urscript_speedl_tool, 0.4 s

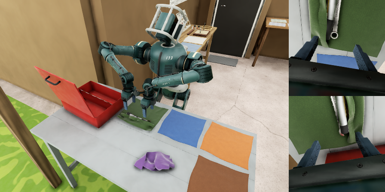R -115 741 886, 0 100 0, -53 0 -85, 80. L 10 741 812, -1 100 1, 53 0 84, 80. Base. Camera 833, -1 60 80, 100 2 0

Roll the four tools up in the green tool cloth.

speedl(in_tool([0.000, -0.176, 0.039, 0.01, 0.00, 0.02]), a=5) # right
rq_move(92) # right
speedl(in_tool([-0.002, 0.177, 0.040, -0.02, 0.00, 0.00]), a=5) # left
rq_move(92) # left
set_base([0.000, 0.000, 0.000])
